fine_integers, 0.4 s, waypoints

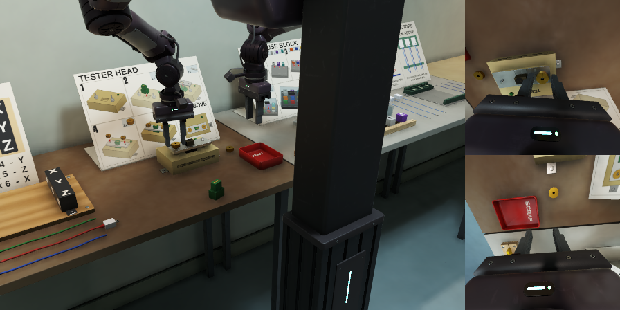R 445 -214 117, 0 0 -100, 100 -1 0, 42. L 481 48 88, 0 0 -100, 22 98 0, 36. Base. Camera -576 530 602, 75 -49 -44, -55 -84 -1
44522,-21434,11685,-22313,-22113,26,4231,48103,4803,8782,-3457,-31176,-26,3601,0,0,0

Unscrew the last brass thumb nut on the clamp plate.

44520,-21443,11681,-22314,-22114,35,4231,48160,4815,7944,-6716,-30669,20,3600,0,8,0
